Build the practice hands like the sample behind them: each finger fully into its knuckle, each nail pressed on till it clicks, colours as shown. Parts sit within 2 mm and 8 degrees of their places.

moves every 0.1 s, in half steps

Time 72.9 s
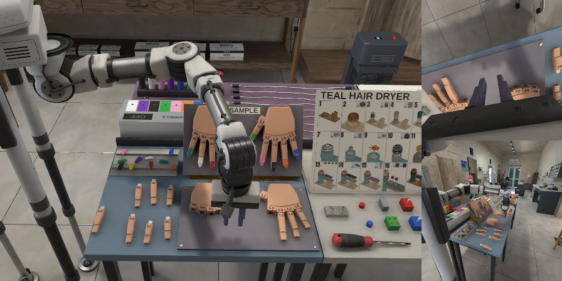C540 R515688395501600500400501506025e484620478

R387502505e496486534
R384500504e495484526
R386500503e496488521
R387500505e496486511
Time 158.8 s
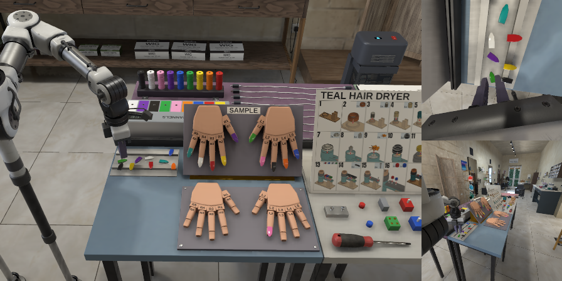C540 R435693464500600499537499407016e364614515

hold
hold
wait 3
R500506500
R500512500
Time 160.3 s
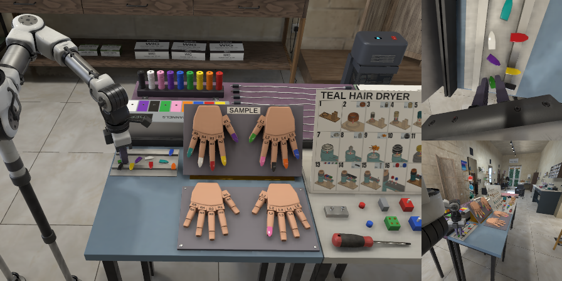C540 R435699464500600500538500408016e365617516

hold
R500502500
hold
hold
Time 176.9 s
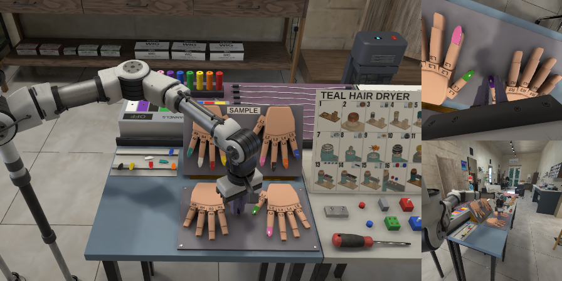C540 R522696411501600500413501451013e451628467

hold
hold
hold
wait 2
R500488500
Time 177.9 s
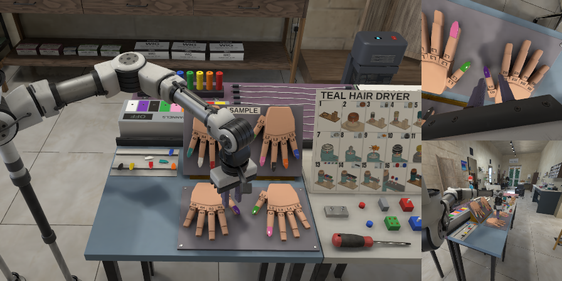C540 R516689414501600500412501453029e448625471

R416484548498516501500
R405494554498518501500e435490586
R401500555500520503493e432486579
R401502555501522502500
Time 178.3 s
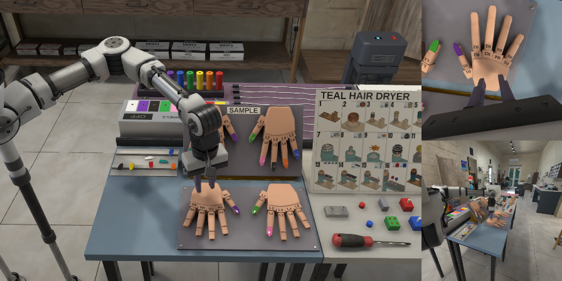C540 R497688425501600500407501464029e436621488

R401504555501522502500
R403500555498522501500e418496567
R402500553500520503500e414494562
R401500555500520503500e409492556
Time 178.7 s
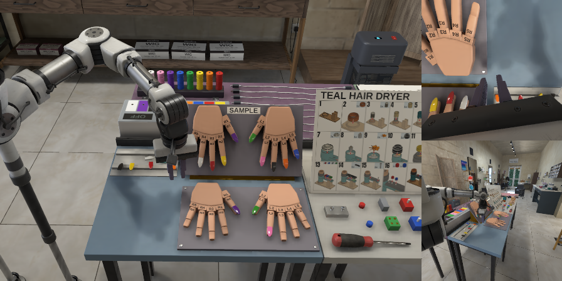C540 R477688436501600500402501478022e419620502

R401502555501522502500
R403500555500522500500
R403500555498522501500
R405504554500518503500e387496535
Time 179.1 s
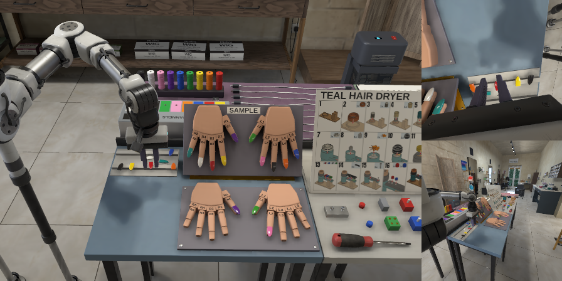C540 R457688447501600499400501494022e398620512

R408508551500516503500
R427516539501512502500
R448522528
R473522514
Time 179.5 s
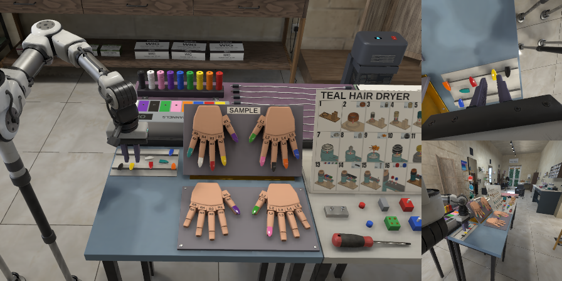C540 R443691455501600500400501500022e379621516

R489516506
R498510501
hold
hold
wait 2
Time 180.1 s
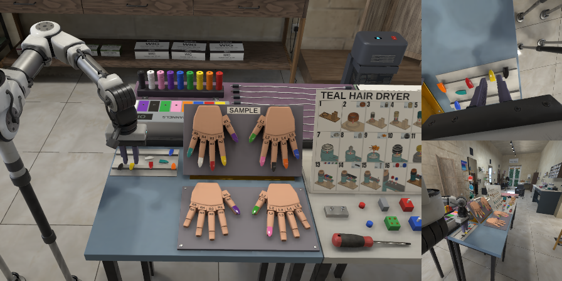C540 R443693455501600500400501500022e377622516

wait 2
R498504501
R498510501
R498514501499500498500
R500516500
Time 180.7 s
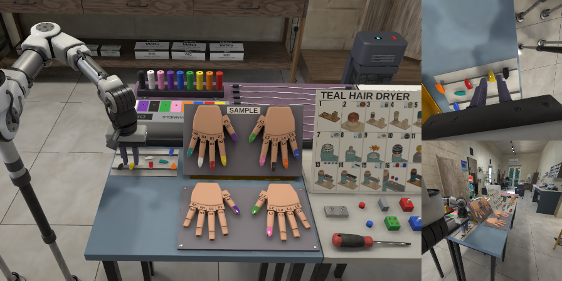C540 R443694455501600500400501500022e377623516

R500514500
R500512500
R500508500
hold
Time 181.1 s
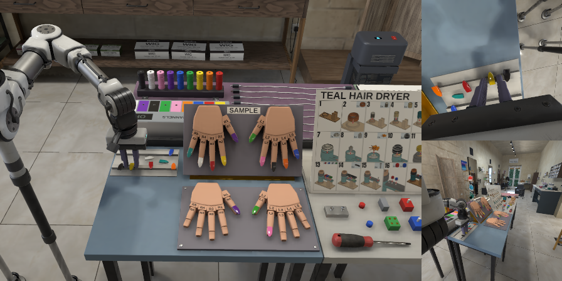C540 R443697455501600499400501500022e377625517

R500502500
R500502500500500500478
hold
hold
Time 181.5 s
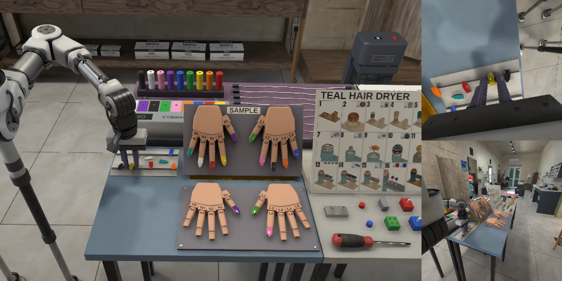C540 R443697455501600499400501500015e377625517

hold
hold
hold
R502486499
R505474496e508482497
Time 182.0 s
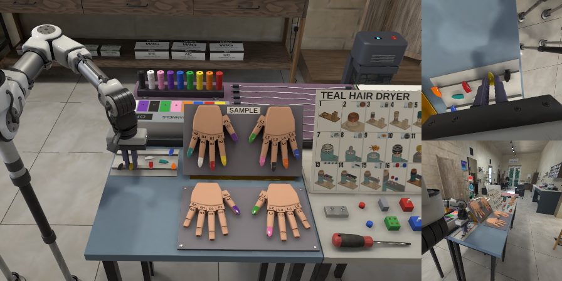C540 R443696455501600499400501500012e377625517

R518460484e526474495
R537456469500498500500e555472490
R559466449500496500500
R576482435500494500500
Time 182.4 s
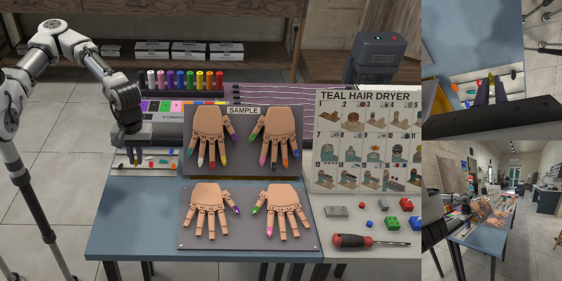C540 R450688449501600499400501499012e387620515

R586494428500494500500
R589498426500494500500e621502457
R587500427500494500500e615496446
R587500427500492497500
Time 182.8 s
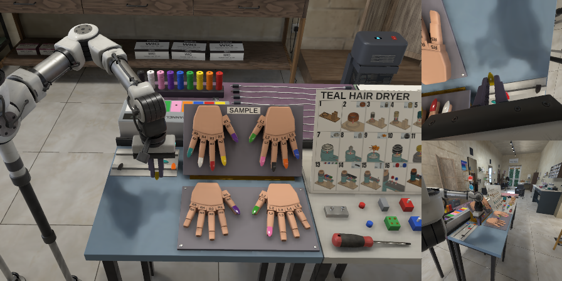C540 R467688434500600499400500495012e413620506

R586500428500492497500
R585500426499492498500
R587500427500494500500e587504427
R587500427499494498500e579504426
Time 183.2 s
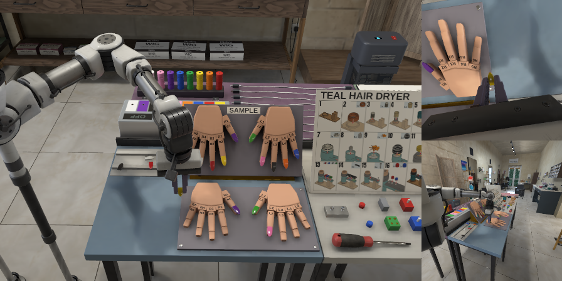C540 R485688419500600499401500489012e432621492

R587500427500494497500e574504419
R586502428499492498500e567506417
R586504428499494498500
R581508432499494498500
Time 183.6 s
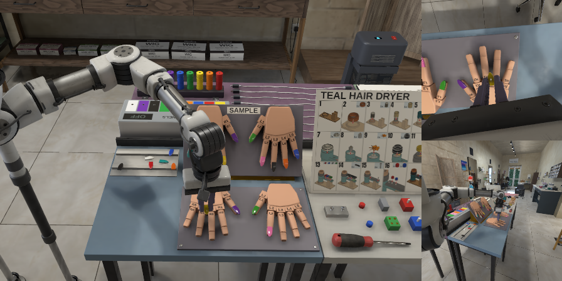C540 R503688404500600499401500485012e446622475

R565518444
R546526462
R524524482
R511518494
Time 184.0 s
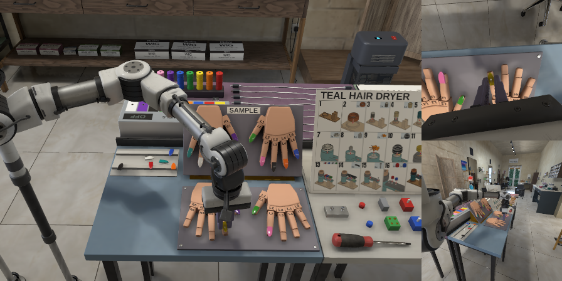C540 R513692395500600499401500483012e453627463

hold
hold
hold
hold
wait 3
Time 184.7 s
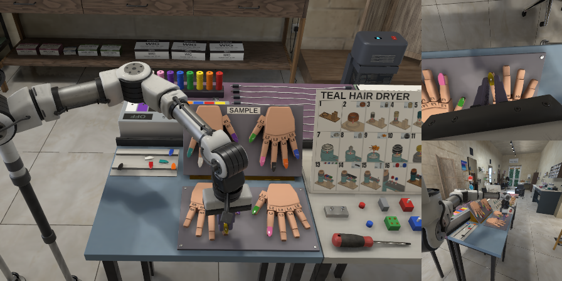C540 R513693395501600499401501483012e453627463

R500506500
R500510500503500500500
R500510500
R500510500
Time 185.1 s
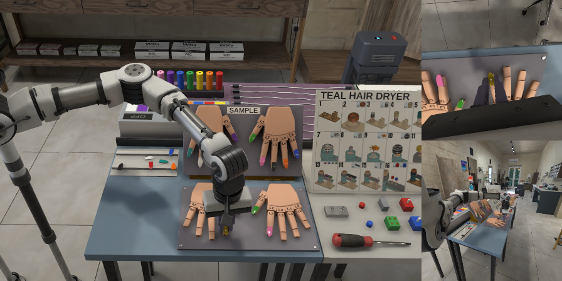C540 R513695395501600500401501483012e453628462

R500514503e500500500
R498518501
R500520500
R500526500
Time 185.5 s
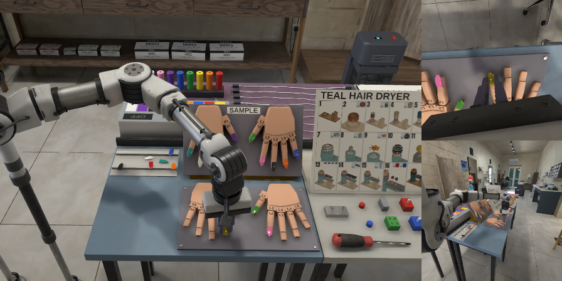C540 R513696395501600500401501483012e453628462

R500528500
R498530501
R500530503
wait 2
R500522503
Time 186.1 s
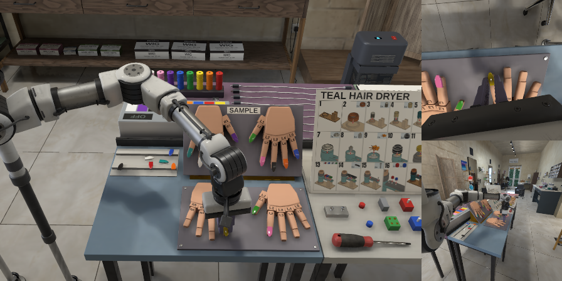C540 R513696395502600500401502483012e453628462

R500514503
R498508504
R499502506500498500510
R499502506500498500507
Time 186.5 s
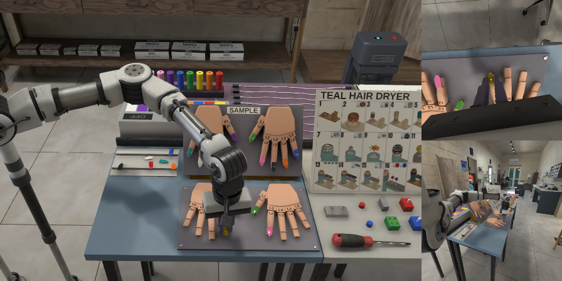C540 R513696396501600500401501483012e453628463

hold
hold
hold
hold
hold
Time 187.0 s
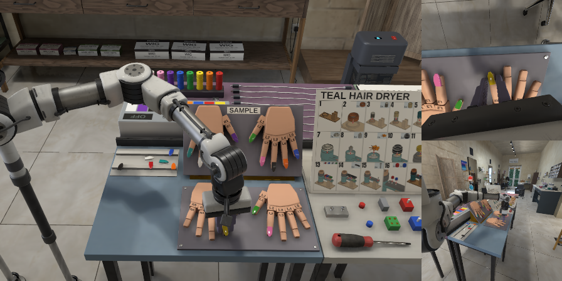C540 R513696396501600500402501482019e453628463

hold
R500486500
R497474502500500500510
R484464518e489474521
R467462536
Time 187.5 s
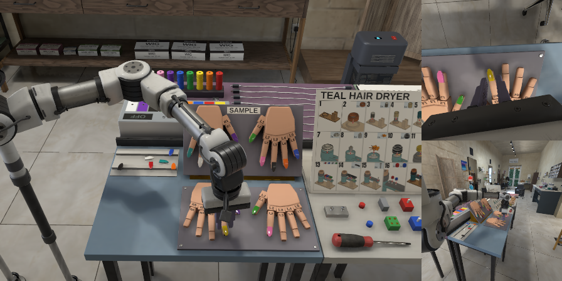C540 R512692397501600500402501482019e452626465

R447470559500502500500
R431486574
R424496585e436488590
R421500587500502503493e428486589
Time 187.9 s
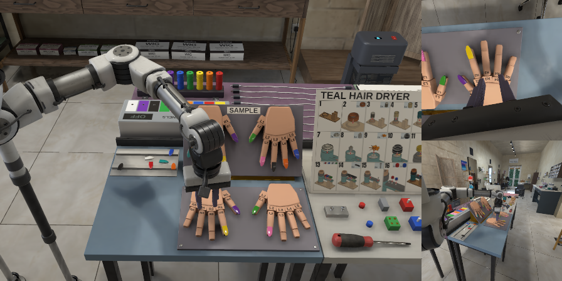C540 R499688411502600500401502483029e442622481

R421500587
R421500584
R421502584501502502500
R422502586e408490567
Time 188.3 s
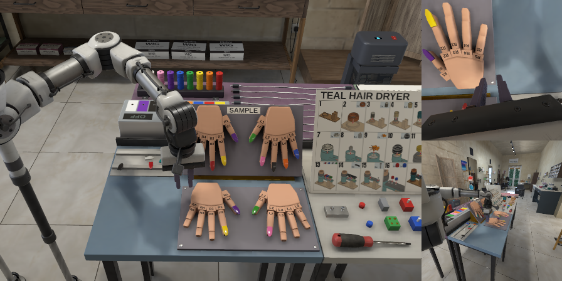C540 R483688429501600500401501484022e425621498

R421500587
R421500587
R423502583498502501500
R427508579e392498541
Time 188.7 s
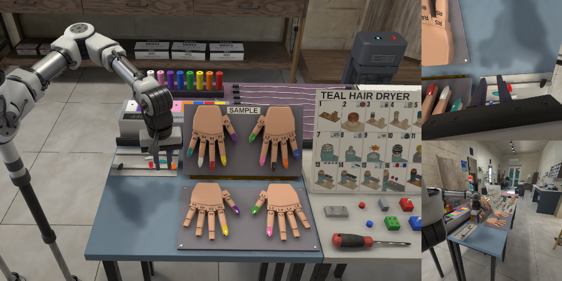C540 R467688446501600500401501485022e403620510

R439516565e413502528
R456522547e440508517
R476522524e466508509
R491518512e488504501
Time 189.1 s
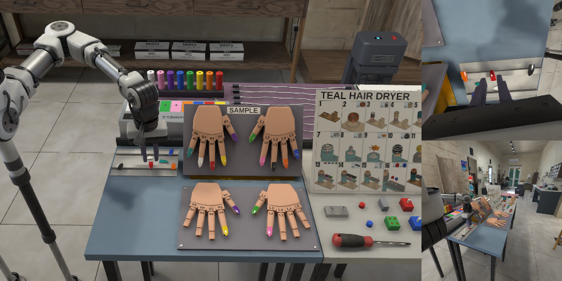C540 R458691456501600499401501486022e389621515

R497510502e502506499
hold
hold
R500502500
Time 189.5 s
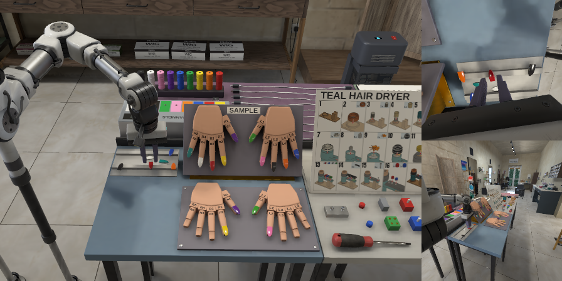C540 R457693457501600500401501486022e389622515

hold
hold
hold
R500504500500502500500
R500510500
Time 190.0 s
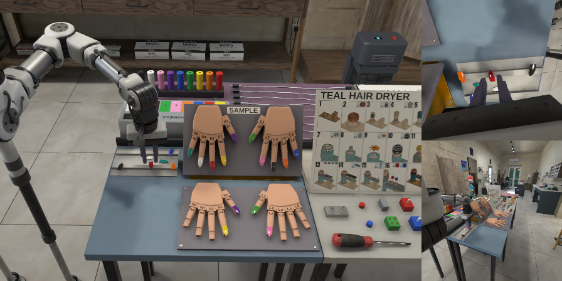C540 R457693457501600499401501487022e389622515

R500516500500502500500
R500516500
R500514500
R500512500
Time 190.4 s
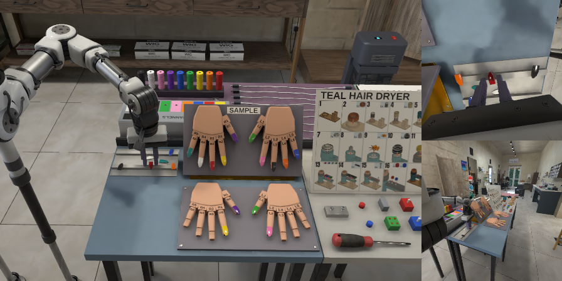C540 R457696457501600500401501487022e389624515

R500508500
R500504500
R500502500
R500502500500500500478
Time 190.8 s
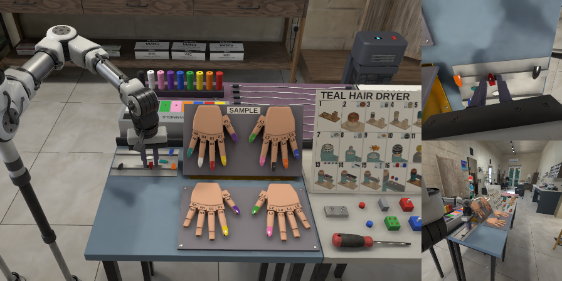C540 R457697457501600500401501487022e389625515

hold
hold
hold
hold
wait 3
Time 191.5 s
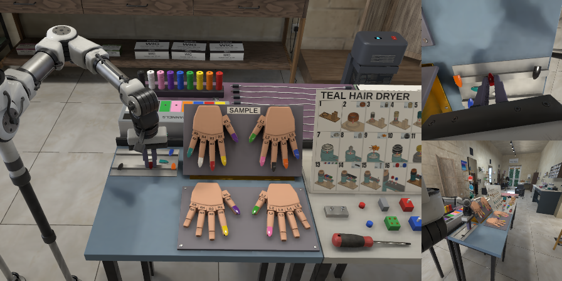C540 R457697457501600500401501487012e389625515

R502488499
R505474496
R515460481
R528456461501502502500e549472485
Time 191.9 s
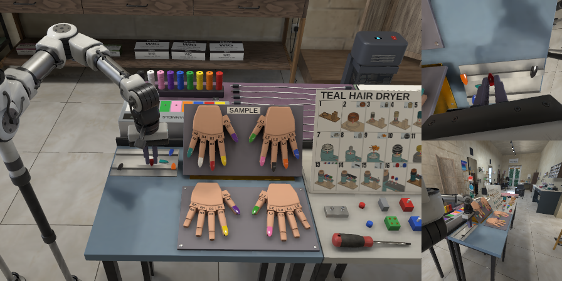C540 R459692454501600499401501487012e391623514

R546466436e582478474
R560480418500504500500e602486461
R565492408
R567498410502504499500
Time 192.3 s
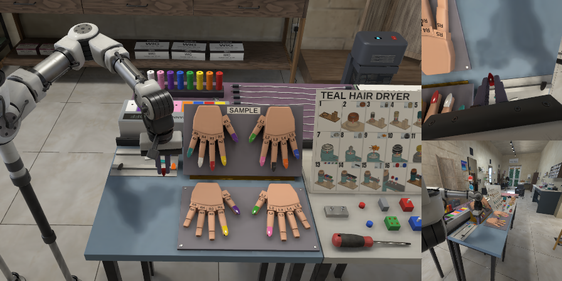C540 R471688438500600500401500489012e410620507

R567500407499506498500
R567502407499506498500
R567500407499504498500e588502431
R565500408502504499500e583498425
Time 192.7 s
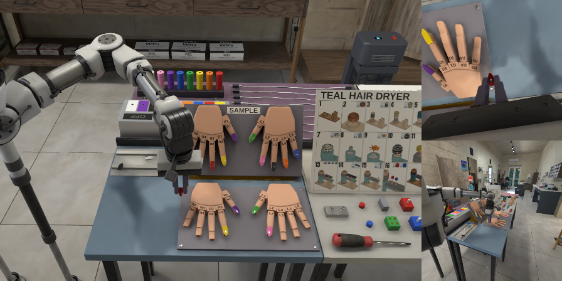C540 R485688419500600500400500493012e430621494

R567500407502504499500e580502417
R567502407499504498500e572508416
R567502410499504498500e563506415
R563508415499504498500
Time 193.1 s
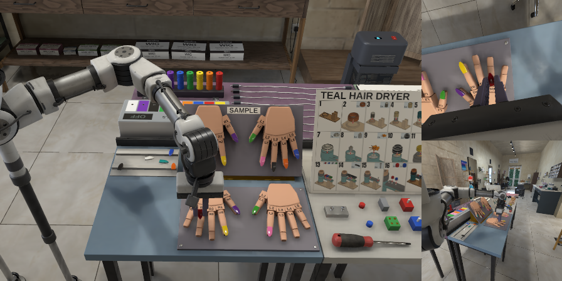C540 R498688400500600500400500496012e445622476

R550518431
R536526452
R519524475
R508516491
